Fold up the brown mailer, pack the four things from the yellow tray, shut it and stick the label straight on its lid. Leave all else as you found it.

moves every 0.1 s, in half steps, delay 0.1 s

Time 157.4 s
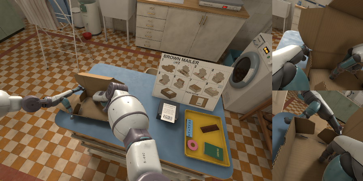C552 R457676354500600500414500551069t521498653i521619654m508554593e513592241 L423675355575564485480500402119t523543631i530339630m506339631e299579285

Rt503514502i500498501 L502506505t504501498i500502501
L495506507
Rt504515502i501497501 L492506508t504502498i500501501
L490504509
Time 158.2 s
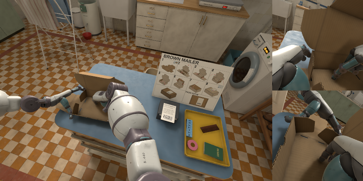C552 R457676354500600500414500552068t522498653i521619654m508554593e513592241 L422675355575564486482500402119t524545630i530341631m506339631e298579284

Rt503515501 Lt498500500
Rt503515501i501493501
L498506504
Ri501493501
hold
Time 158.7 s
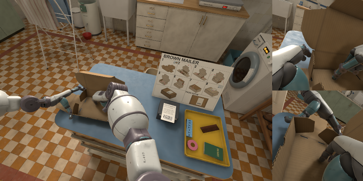C552 R456676354500600500414500552066t522500653i521618654m508554593e513592241 L421676355575564486482500402119t522545630i530340630m506339631e298579284

Rt502514501i501493501
hold
Ri501492501
Ri501492502 L498504499500496500500
L487506494500484500500e513444525
Ri502491502 L478506490500476500500
L477510488500468500500
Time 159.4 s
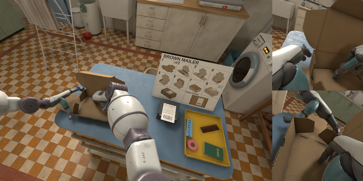C552 R456676354500600500414499552065t522500653i521617655m508554593e513592241 L420675354576564490487500401119t522545630i530340630m506339631e299574287

Rt501513501 L484512487499466502500
L495510491499470502500
L506508501499476502500
L512508512497486501500
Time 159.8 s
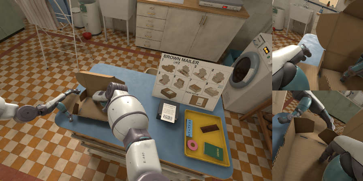C552 R456676354500600500415499552065t522500653i521617655m508554593e513592241 L416676352577564507509500400119t522545630i530340630m506339631e303565291

Ri502491501 L514504523
L511504531
L508504532
L506504531
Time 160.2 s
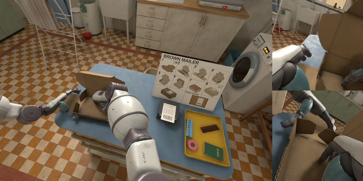C552 R456676354500600500415499552065t522500653i521617655m508554593e513592241 L418677355576564511515499401119t521545630i530340630m506339631e307565292

Rt501512502i502491501 L506504527
L504504521
L505504519
Rt501511501i503491501 L504506515
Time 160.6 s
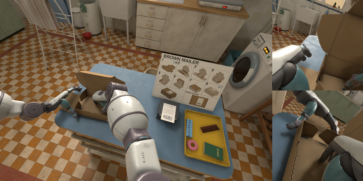C552 R456676354500600500415500552064t522501654i521616654m508554593e513592242 L419677359576564511514499401119t521545629i530340630m506339631e308566293

Lt502499501
Rt501510500i503492501 L504506511
hold
Lt503498501
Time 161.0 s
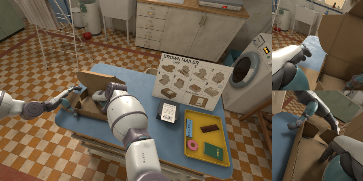C552 R456676354500600501415500553063t522501654i521615654m508554593e513592242 L419677360576564510514499401119t520545629i530340630m506339631e309566293

Rt500509501
hold
Rt501508501i504493502 L499506506500500500500
L495506502499504502500
Ri504494502 L490506493t503498501e492492499
Rt500507500i503494501 L487504484500502500500t502499501e486492496
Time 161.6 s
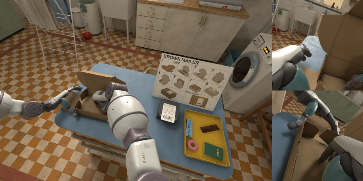C552 R456676354500600501415500553063t522501654i521615655m508554593e513592241 L419677360576564510513500401119t521545630i530340630m506339631e308566292

L483504488500514500500e471506487
Ri502495501 L481502505498528499500t499501499
Rt499506501 L484500517498528499500t498501499
L490502518498520499500
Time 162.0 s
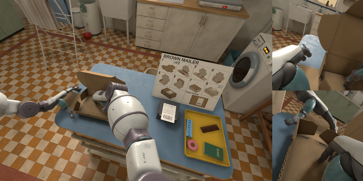C552 R456676354499600501415499553063t522502653i522615655m508554593e513592241 L416676358577564502502500400119t523543631i530340630m506339631e302567290

L498502514500514500500
Rt500506501 L510502511498514499500
Ri503496500 L508502512498514499500
Rt499505500i502497500 L497506516500512500500
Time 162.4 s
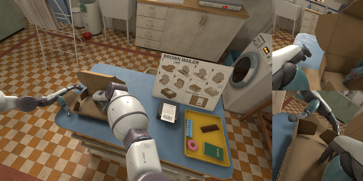C552 R456676354499600501415499553063t522501654i521615655m508554593e513592241 L416676359576564491489500401119t521544630i530340630m506339631e298575285

Rt499504500i503497500 L499504517500512500500
L500502515500512500500
Ri503497501 L494504519500514500500e510598448
L499506528500524500500e540594458
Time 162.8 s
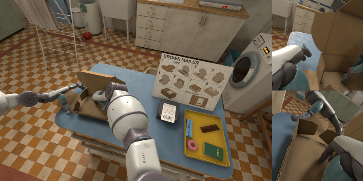C552 R456676354500600500415499553063t521501653i521615654m508554593e513592241 L416676361574565483479499402119t521544630i530340630m506339631e295594275

Rt499504500 L510516528498534499500e573580483
Ri502498501 L527508523500532496500e580546506
Rt499503501 L536510511499522497500e563522514
Rt499503501 L537508501500512500500
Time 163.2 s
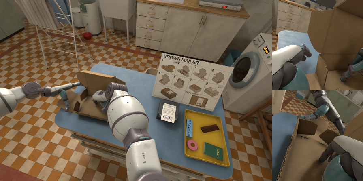C552 R456676354500600501415499553063t521501653i521615654m508554593e513592241 L417676366570565470462499408119t521544630i530340630m506339631e306609271

L531508494
L519504491
Rt499502500i503499501 L511502485500500500500
Ri503500501 L502502481
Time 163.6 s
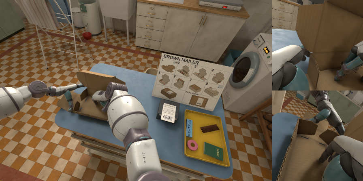C552 R456676354500600500415499553063t522501653i521615655m508554593e513592241 L423677364568564465455500411119t521544630i529340630m506339631e311611272

Rt499502500 L502502479i501500501
L501502487
Rt499501500i503501500 L501502492
hold
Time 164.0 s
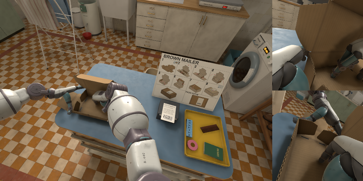C552 R456676354499600501415499553063t522501653i521614655m508554593e513592241 L423676360569564465455500411119t521544630i529340630m506339631e307611270

hold
Rt498500500i502502500 Li502501500
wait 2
L499504506t500498501i501502502m500503502
Ri502503500 L494506513t500494505i500505506m500506506
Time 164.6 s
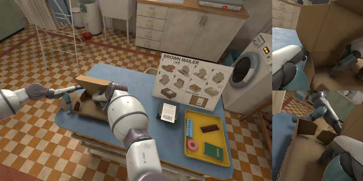C552 R456676354499600501415499553063t521501653i521615655m508554593e513592241 L423676359569564465455499411119t521544630i530341630m506339631e307611270

Rt498499500 L484506517t500492509i500508508m500509509
L472504520t500489509i500510509m500510509
L456498520500496500500t500489509i500511509m500511509
Rt498498500i502503500 L452492516501492503500t500490506i500511508m500511508e461482494
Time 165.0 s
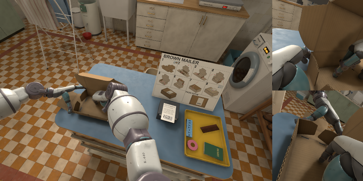C552 R456676354499600500415499553063t521501653i521615655m508554593e513592241 L420676362568564465454500411119t521535639i530349639m506348640e307611270

L454486511501488507500i500511508m500511508e446466498
Ri502504500 L462478507505488513500t500496502i500511507m500511507
L465476505508488517500t500498501i500511506m500511506
Rt499498500 L461472505510490517500t500497502i500511505m500511504
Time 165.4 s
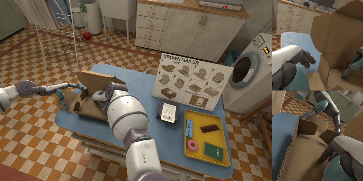C552 R456676354499600501415499553063t521501653i521615655m508554593e513592241 L410673364567568471461499408119t521525645i530363649m506363651e298605270

Ri502503499 L456468507516500513500t500494503i500511503m500511502
L456470507522512510500t500492505i500510502m500510501
L463476506525522502500t500491505i500508501m500510500
Rt500498500 L469480506525528498500t500490504i500508500m500510500
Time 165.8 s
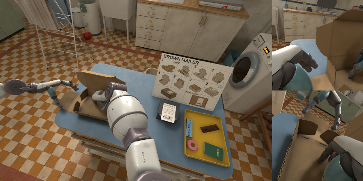C552 R456676354500600500415500552065t521500653i522617654m508554593e513592242 L401666365561577481462507408119t521519649i530378655m506377655e287596269

L472484505524530495500t500489502i500509500m500511500
Ri501501500 L473482508524530495500t500488501i500510500m500511500
L471482507524530495500t500489500i500510500m500511500
L473482508524530495500t500490500i500510500m500511500
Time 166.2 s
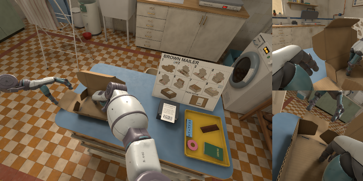C552 R456676354500600500415500552065t521500654i522617654m508554593e513592242 L395661365558579483444524420094t521504654i530389655m506391655e286602264

Rt500497500i501500501 L473484506524530495500t500490500i500510500m500511500e512512498
L473486506523530497500t500489500i500510500m500511500
L475488507523530497500t500489500i500511500m500510500
Rt500497499 L479496504522530499500t500490500i500511500m500510500
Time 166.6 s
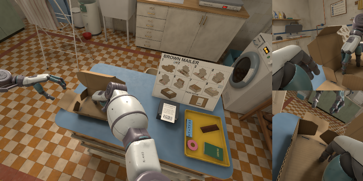C552 R455676354500600500415500552065t521500654i522617655m508554593e513592242 L389657366558581486430539440067t521491653i530402655m506405655e288605263

L486508503522532501500t500490500i500511500m500510500
L489514504521534502500t500489500i500506500m500505500
Ri501500500 L495522502519534502500t500489500i500506500m500505500
L493524501518532503500t500489500i500505500
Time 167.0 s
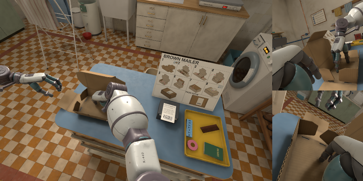C552 R455676354499600501415499552065t521500653i522617655m508554593e513592241 L385657366555583487420548464042t521478654i530415655m506417655e293606266

L496524500520532504500t500493500i500502500m500501500
Rt501498500 L495522502520532504500t501494499i500506499m500503499
Ri500499500 L496522500515530505500t500499500i500501500m500501500
L496522500514526504500t500497500
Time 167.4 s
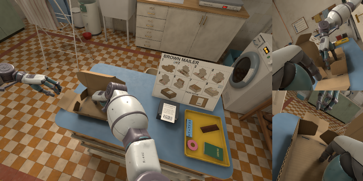C552 R455676354499600501415499552065t521500653i522617655m508554593e513592241 L383660366551585488414551491027t521467653i530420655m506420655e301606271

L497520501514524504500t500494499i500502499m500501500
Rt501498500 L497518503513522506500t500498500i500499500m500499500
L497514503511518505500m500499500
L499512502507514503500
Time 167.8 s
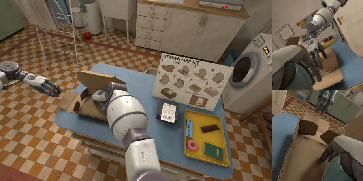C552 R455676354500600500414499552066t521499653i521616654m508554593e512592241 L381664365548587489413549512021t522463653i530422654m506421654e308604275

L499510502504508502500
Rt502498500
hold
hold
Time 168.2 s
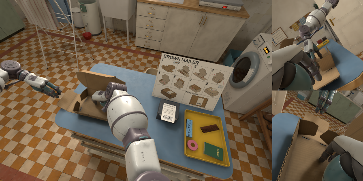C552 R455676354500600500414499552066t521499653i521616654m508554593e512592242 L381665365546588490414547519024t521464653i530420655m506420655e310603277

hold
hold
Rt502499500i501499500 L503506503
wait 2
Ri501499501
hold
L506508502
L524526500500502500500e514502504
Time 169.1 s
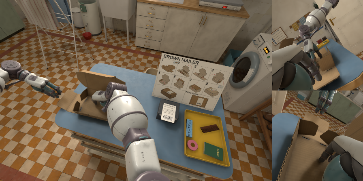C552 R455676354500600500414499552066t521499653i521617654m508554593e512592241 L381665365546588490414547519024t521464653i530420655m506420655e310603277

L544544495
L553546494
Ri501498500 L544536495
Rt502499500 L527520499
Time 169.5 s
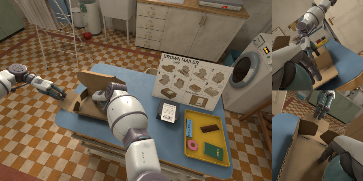C552 R455676354499600501414499552065t521500653i521617655m508554593e513592241 L388671364546588489414547520024t521464653i530420655m506420655e315605278

hold
Ri501498501
hold
Lt500498500i500502500m500502500
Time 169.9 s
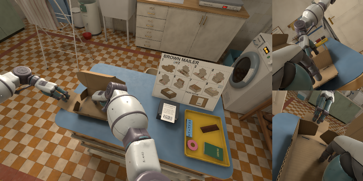C552 R455676354499600501414499552066t521499653i521616655m508554593e513592242 L391673363546588489414547520024t521464653i530420655m506420655e317606278

Lt500495500i500506500m500505500
Lt500495500m500505500
Rt502499501 Lt500495500i500506500m500505500
Lt500495500i500506500m500505500
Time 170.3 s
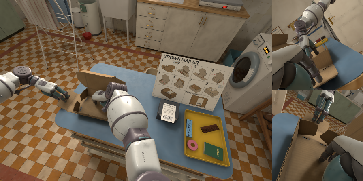C552 R455676354499600501414499552065t521499653i521616655m508554593e513592241 L391673363546588490414547520014t522460653i530426655m506424655e317606278

Ri501498500 Lt500496500i500506500m500505500
Lt500495500i500506500m500505500
Lt499500500i500501500m500506500
Lt500499500i500503499m500501500
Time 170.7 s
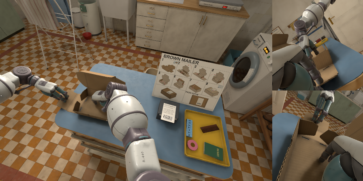C552 R455676354500600500414500552065t521500654i521616654m508554593e512592242 L391673363546588489414547520006t522456654i530431656m506430655e317606278

Lt500493498i500507498m500501499
Lt501486496i500510497m500502498
Rt503500499 Lt502483495i500511496m500504498
Lt501485495i499512495m500505497
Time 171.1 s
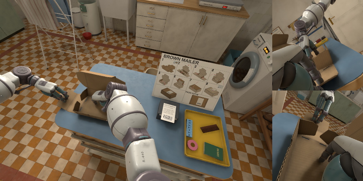C552 R455676354500600500414500552065t521500654i521616654m508554593e512592242 L391673363546588489414548520003t522454653i530432656m506430655e317606278

Lt501488496
Ri501497501
hold
Ri501496501
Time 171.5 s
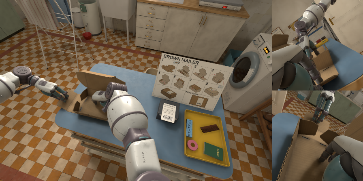C552 R456676354500600501414499552066t521500653i521617654m508554593e512592242 L392673363547588489415548520002t521453653i529432655m506431654e317606278

L500506504
L501498503
L506488502501500503500
Ri501496501 L512472503505500504500
Rt502500501 L520460500508500512500
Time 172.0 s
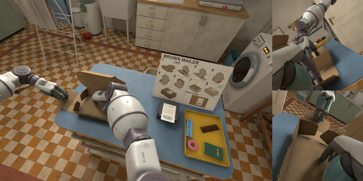C552 R455676354499600501414499552066t522499653i522617655m508554593e513592241 L392672363546588489414548520001t521453653i529432655m506432654e316606277

L535450495515498535500
L549444493521496557500e445438516
L561442489522496555500
L568446488519498541500
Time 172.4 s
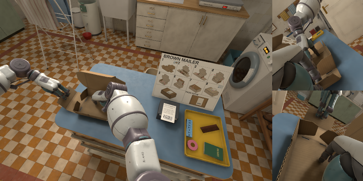C552 R455676354499600501414499552066t522499653i522616655m508554593e513592241 L397664362531595497408531523000t522453653i529433655m506433653e307600277

L570462485514498523500
Rt502501500 L569468486512500507500
L559480489507500499500
L552488492506500496500
